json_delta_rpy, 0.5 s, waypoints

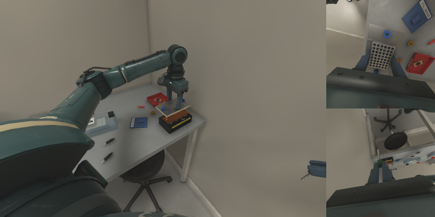R 410 -147 190, 21 67 -71, -95 32 2, 10. L 510 284 139, 0 -1 -100, 32 95 -1, 55. Base. Head 36 37. Camera 101 51 457, 65 47 -60, 58 -81 0

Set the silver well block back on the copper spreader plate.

{"right": {"position": {"x": -0.6, "y": 0.0, "z": 0.3}, "rotation": {"roll": 0.1, "pitch": 0.0, "yaw": 0.0}, "grip": 0.00}, "left": {"position": {"x": 19.0, "y": -5.3, "z": -12.3}, "rotation": {"roll": 0.1, "pitch": -0.5, "yaw": 0.0}, "grip": 0.40}, "base": {"forward": -0.1, "left": -0.2, "turn_left": 0.0}}
